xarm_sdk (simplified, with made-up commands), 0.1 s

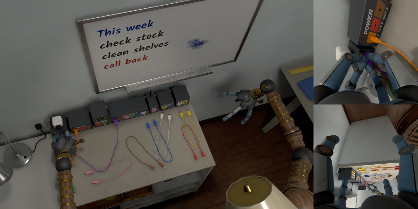R 743 -404 95, 9 49 -87, -59 73 35, 195, tips 0 -110 179, 109 0 179, 0 109 179, -109 0 179. L 864 609 60, 83 -2 -56, -30 -86 -41, 8, tips 0 19 178, 8 3 172, -1 -9 173, -17 -8 176. Base. Camera 67 357 1755, 44 -17 -88, -29 -96 4
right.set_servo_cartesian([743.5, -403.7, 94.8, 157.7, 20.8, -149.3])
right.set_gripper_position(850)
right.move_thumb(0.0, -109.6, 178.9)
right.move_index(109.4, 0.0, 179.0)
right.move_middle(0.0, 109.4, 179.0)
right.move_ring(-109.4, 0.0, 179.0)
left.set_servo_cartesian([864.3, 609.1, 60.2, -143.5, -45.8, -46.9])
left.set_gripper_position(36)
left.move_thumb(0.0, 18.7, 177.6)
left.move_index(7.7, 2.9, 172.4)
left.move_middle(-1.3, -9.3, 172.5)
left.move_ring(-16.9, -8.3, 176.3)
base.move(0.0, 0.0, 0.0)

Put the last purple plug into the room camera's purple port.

right.set_servo_cartesian([743.5, -403.7, 94.7, 157.7, 20.8, -149.3])
left.set_servo_cartesian([866.7, 609.9, 59.1, -143.3, -45.9, -47.0])
left.set_gripper_position(2)
left.move_thumb(0.0, -0.9, 165.6)
left.move_index(-9.9, -0.1, 159.9)
left.move_middle(-0.3, 9.3, 160.0)
left.move_ring(10.6, -0.4, 158.8)
base.move(0.1, 0.0, 0.0)
